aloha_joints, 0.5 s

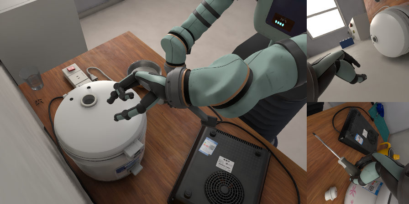R joints 40 20 -15 110 91 -139 9, 478 -145 150, 18 -37 -91, 19 92 -33, 23, tips 12 21 104, 20 57 106, 5 56 105. L joints 127 24 -137 47 37 37 18, 724 -46 427, 85 -25 -47, 28 96 0, 15, tips 13 -20 104, 13 -59 105, 5 -37 62. Torso joints 242. Camera 834 185 778, -39 -45 -80, -76 65 1
[2.216, 0.413, -2.396, 0.824, 0.640, 0.647, 0.318, 0.19, 0.013, -0.020, 0.104, 0.013, -0.059, 0.105, 0.005, -0.037, 0.062, 0.690, 0.353, -0.267, 1.914, 1.594, -2.420, 0.157, 0.29, 0.012, 0.021, 0.104, 0.020, 0.057, 0.106, 0.005, 0.056, 0.105, 0.242]

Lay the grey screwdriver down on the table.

[2.216, 0.414, -2.395, 0.825, 0.640, 0.647, 0.317, 0.19, 0.013, -0.020, 0.104, 0.012, -0.059, 0.105, 0.005, -0.037, 0.063, 0.623, 0.257, -0.243, 1.625, 1.595, -2.330, -0.039, 0.11, 0.013, 0.036, 0.100, 0.018, 0.050, 0.104, 0.004, 0.050, 0.103, 0.242]
